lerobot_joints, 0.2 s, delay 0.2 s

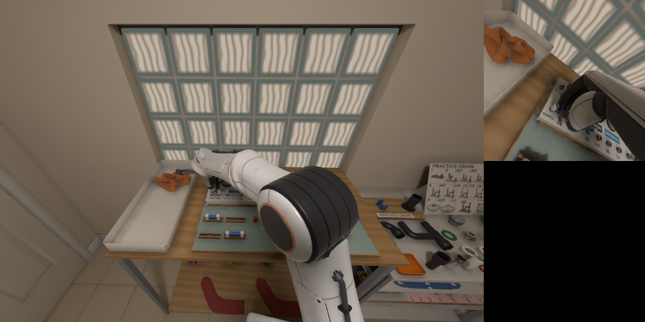R joints -43 23 95 -45 43 46, 589 420 92, -2 -2 -100, 99 16 -3, 5, tips 22 56 174, 33 82 176, 10 82 176, -14 60 80, -31 59 72. Torso joints 494. Base. Camera 28 175 696, 80 15 -58, 19 -98 0
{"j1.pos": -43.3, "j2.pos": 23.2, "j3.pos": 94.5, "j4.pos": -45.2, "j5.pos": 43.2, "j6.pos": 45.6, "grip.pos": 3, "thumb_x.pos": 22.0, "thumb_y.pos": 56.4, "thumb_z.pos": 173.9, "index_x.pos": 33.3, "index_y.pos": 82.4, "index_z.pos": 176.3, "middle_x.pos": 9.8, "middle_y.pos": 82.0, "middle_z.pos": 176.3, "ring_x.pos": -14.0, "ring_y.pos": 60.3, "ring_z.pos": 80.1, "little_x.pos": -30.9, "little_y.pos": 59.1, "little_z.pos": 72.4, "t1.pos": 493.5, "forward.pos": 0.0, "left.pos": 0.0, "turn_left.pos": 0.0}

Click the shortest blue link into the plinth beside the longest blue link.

{"j1.pos": -43.2, "j2.pos": 22.9, "j3.pos": 94.4, "j4.pos": -44.9, "j5.pos": 43.4, "j6.pos": 45.1, "grip.pos": 0, "thumb_x.pos": 22.1, "thumb_y.pos": 55.9, "thumb_z.pos": 173.9, "index_x.pos": 33.4, "index_y.pos": 82.7, "index_z.pos": 176.5, "middle_x.pos": 9.9, "middle_y.pos": 82.4, "middle_z.pos": 176.7, "ring_x.pos": -14.2, "ring_y.pos": 60.7, "ring_z.pos": 80.0, "little_x.pos": -30.3, "little_y.pos": 59.1, "little_z.pos": 72.3, "t1.pos": 494.3, "forward.pos": -0.1, "left.pos": -0.2, "turn_left.pos": 0.0}
